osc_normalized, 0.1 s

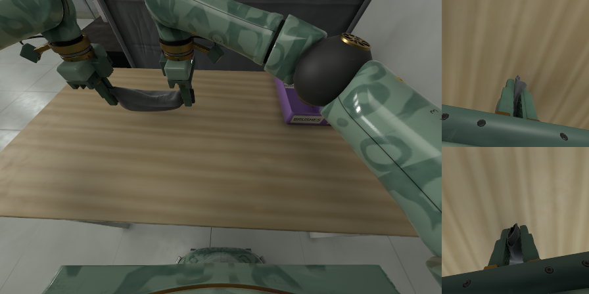R 569 93 113, -1 1 -100, -100 2 1, 17. L 568 310 114, 1 0 -100, 100 -2 1, 7. Base. Head 0 57. Camera 220 1 401, 54 0 -84, 0 -100 0

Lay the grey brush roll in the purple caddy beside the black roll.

[0.000, 0.000, 0.000, 0.000, 0.000, 0.000, 0.84, 0.000, 0.000, 0.000, 0.000, 0.000, 0.000, 0.86, 0.001, -0.017, -0.007, 0.000, 0.000]
